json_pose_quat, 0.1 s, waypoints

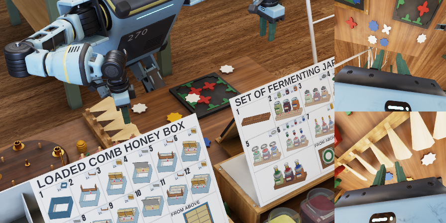R 453 -341 96, 3 7 -100, -89 46 1, 26. L 563 193 241, 1 1 -100, -99 13 0, 34. Base. Camera 1609 -983 1132, -65 45 -62, 61 79 -6
{"right": {"position": [0.453, -0.341, 0.096], "rotation": [0.031, -0.521, 0.853, 0.023], "gripper": 0.026}, "left": {"position": [0.563, 0.193, 0.241], "rotation": [0.006, -0.658, 0.753, 0.003], "gripper": 0.034}, "base": [0.000, 0.000, 0.000]}

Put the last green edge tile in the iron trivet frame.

{"right": {"position": [0.459, -0.447, 0.096], "rotation": [0.011, -0.347, 0.938, 0.006]}, "left": {"position": [0.564, 0.193, 0.241]}}
